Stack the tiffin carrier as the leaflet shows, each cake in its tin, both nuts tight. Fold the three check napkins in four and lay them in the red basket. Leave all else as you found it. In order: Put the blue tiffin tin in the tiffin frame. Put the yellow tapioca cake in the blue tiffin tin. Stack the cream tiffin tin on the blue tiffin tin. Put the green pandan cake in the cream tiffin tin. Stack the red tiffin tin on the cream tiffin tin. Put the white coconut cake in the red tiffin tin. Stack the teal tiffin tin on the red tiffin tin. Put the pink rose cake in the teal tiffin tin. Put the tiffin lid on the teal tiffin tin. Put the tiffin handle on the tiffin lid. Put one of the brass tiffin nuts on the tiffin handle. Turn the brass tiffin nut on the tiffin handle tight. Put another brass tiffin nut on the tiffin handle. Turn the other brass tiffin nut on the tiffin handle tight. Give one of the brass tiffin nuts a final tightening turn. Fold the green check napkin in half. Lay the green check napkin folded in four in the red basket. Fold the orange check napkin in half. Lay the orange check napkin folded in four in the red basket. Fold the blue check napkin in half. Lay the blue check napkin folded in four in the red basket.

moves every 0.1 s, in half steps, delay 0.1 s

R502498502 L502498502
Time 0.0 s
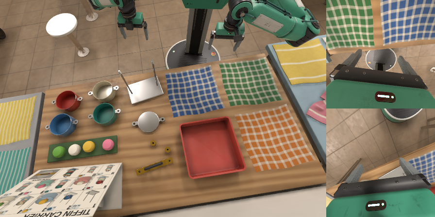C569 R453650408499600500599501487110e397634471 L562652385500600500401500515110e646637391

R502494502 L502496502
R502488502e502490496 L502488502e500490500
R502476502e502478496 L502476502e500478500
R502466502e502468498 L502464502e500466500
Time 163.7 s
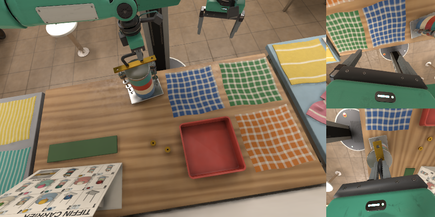C569 R467622353500600499532499405012e377554336 L541612367500600500403500523110e628575395

R498510504
hold
R500498502
hold
hold
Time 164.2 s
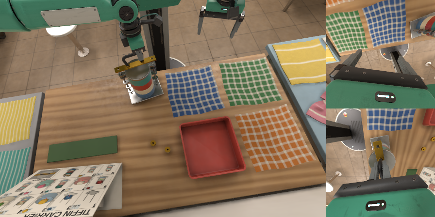C569 R467624354500600499532499405012e377555335 L541612367500600500403500523110e628575395

hold
R498498500
R500498500e502494500
R500498500
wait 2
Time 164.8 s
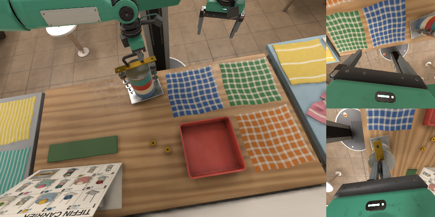C569 R467624354500600499532499405012e378555336 L541612367500600500403500523110e628575395

R498500502
hold
R498502502
R498504502
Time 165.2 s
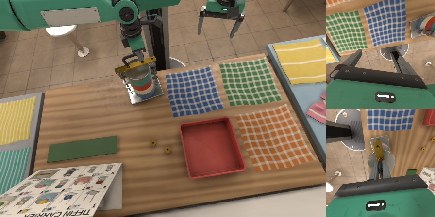C569 R467625353500600499532499405012e378555335 L541612366500600500403500523110e628575395

R498504502
R498504502
R498506502
R498506502
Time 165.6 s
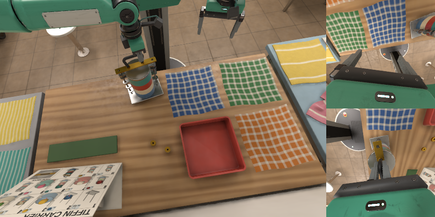C569 R467626353500600499532500405012e378556335 L541612367500600500403500523110e628575395

R498506502
R498508502
R500508502
R500508502
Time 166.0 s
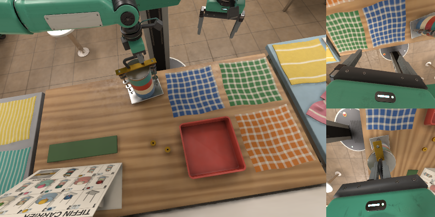C569 R467628353500600500532500405012e378557335 L541612366500600500403500523110e628575395

R500508502
R498508502
R498506502
R498506502
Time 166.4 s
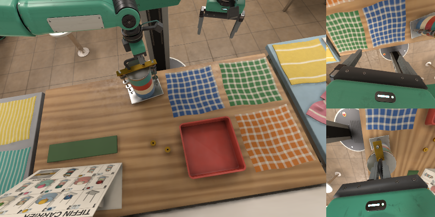C569 R467630353500600499532499405012e378558335 L541612366500600500403500523110e628575395

R498508502
R498506502
R498506502
R500496502
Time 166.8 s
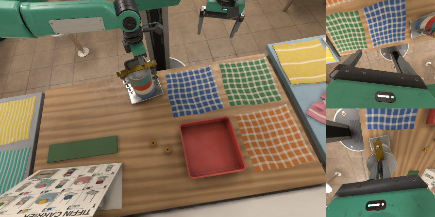C569 R467632353500600500532500405012e378559335 L541612367500600500403500523110e628575395

hold
hold
R498498502
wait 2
R498498502500500500518
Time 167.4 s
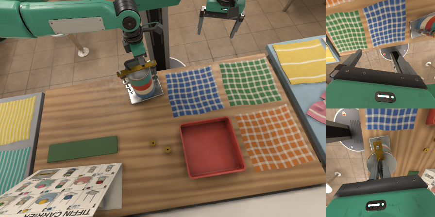C569 R467631353500600499532499405012e378559335 L541612367500600500403500523110e628575395

hold
hold
hold
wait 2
R500486502
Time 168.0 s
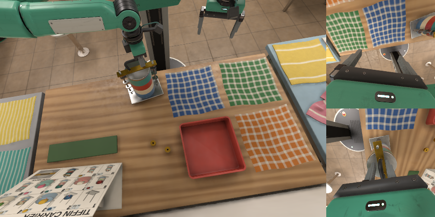C569 R467631353500600500532500405030e378559335 L541612366500600500403500523110e628575395

R500470502
R500442500
R500426494
R502436466
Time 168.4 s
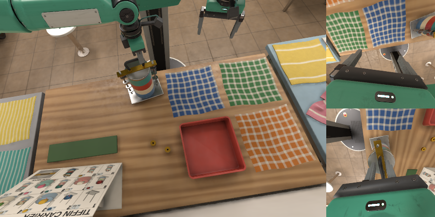C569 R467621353500600499532499405030e377554336 L541612366500600500403500523110e628575395

R507460434500498500503
R509484412500496500500e502498500
R511500406500492500500e506504496
R509514408500486500500
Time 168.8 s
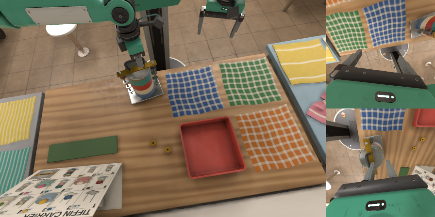C569 R469616336500600500535500406033e377552336 L541612366500600500403500523110e628575395

R509526410498482500503
R507538414498480500500
R507550420498478500500
R505558424498476500500
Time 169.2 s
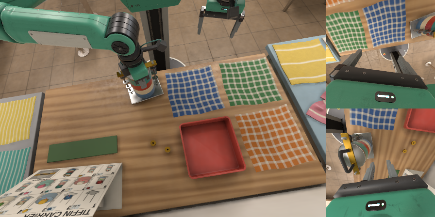C569 R471623318500600500548500412036e380559334 L541612367500600500403500523110e628575395

R503562430498476500504
R503564432498476500500e528536486
R505566430498476500500e532536486
R505566430500476498500e536538486
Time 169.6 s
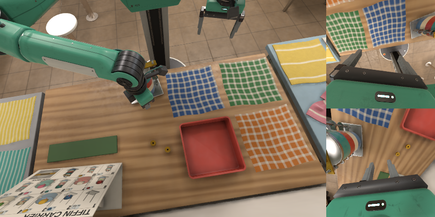C569 R472636303499600500562500422040e385566331 L541612366500600500403500523110e628575395

R505566430500476498500
R505564430498476500500
R503564432498478500503
R503568438498480500500
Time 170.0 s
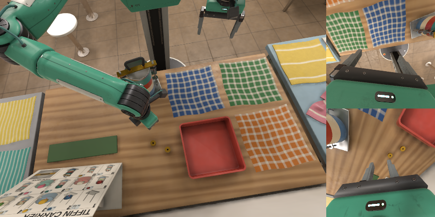C569 R473652286500600501576501434043e393574329 L541612366500600500403500523110e628575395

R503576442498484500500
R503584454498490500500
R502586466
R500582480498498498500
